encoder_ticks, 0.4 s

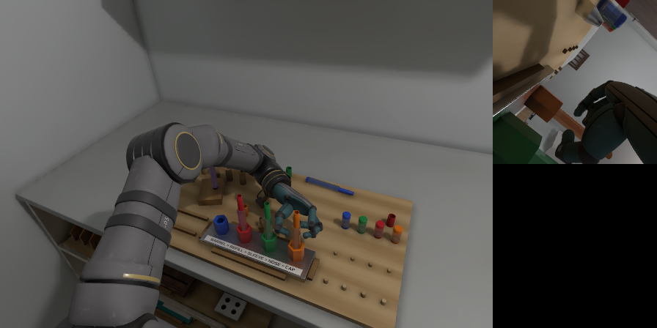R joints -23 64 -24 72 -36 109 51, 397 -81 885, -96 -24 -14, 24 -97 1, 13, tips 14 21 90, 14 57 92, 5 37 62. Torso joints 492. Base. Camera 23 -215 1354, 69 42 -59, 46 -89 -9
1787,2776,1775,2868,1642,3288,2633,13,14,21,90,14,57,92,5,37,62,492,0,0,2048

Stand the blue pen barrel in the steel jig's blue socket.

1745,2633,1778,2910,1596,3098,2663,13,14,21,90,14,57,91,5,36,61,492,0,0,2048
